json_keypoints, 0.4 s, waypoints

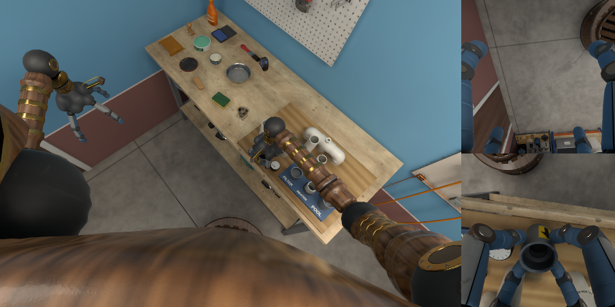R 534 -65 78, 0 0 -100, 97 25 0, 58, tips 0 -38 179, 37 0 179, 0 39 179, -38 0 179. L 467 666 307, 0 0 -100, 0 -100 0, 195, tips 0 110 179, 110 0 179, 0 -110 179, -110 0 179. Base. Camera 92 16 1092, 38 8 -92, 20 -98 0
{"right": {"points": [533.8, -64.6, 198.1, 496.5, -74.6, 78.0, 571.9, -55.3, 78.2], "thumb": [0.0, -38.2, 178.5], "index": [37.2, -0.2, 179.4], "middle": [0.2, 39.2, 178.6], "ring": [-37.8, 0.0, 179.3]}, "left": {"points": [467.0, 666.7, 427.2, 466.8, 558.8, 307.4, 466.7, 774.2, 307.0], "thumb": [0.0, 109.8, 178.8], "index": [109.8, 0.0, 178.8], "middle": [0.0, -109.8, 178.8], "ring": [-109.8, 0.0, 178.8]}, "base": [0.0, 0.0, 0.000]}

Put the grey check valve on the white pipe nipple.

{"right": {"points": [534.2, -64.6, 201.3, 506.6, -72.1, 81.2, 562.5, -57.8, 81.4], "thumb": [0.0, -25.5, 174.0], "index": [17.2, 0.2, 171.2], "middle": [0.1, 20.6, 171.3], "ring": [-19.3, -0.1, 171.9]}, "left": {"points": [466.9, 666.5, 427.2, 466.8, 558.7, 307.4, 466.7, 774.1, 307.1]}, "base": [-0.1, 0.1, 0.000]}
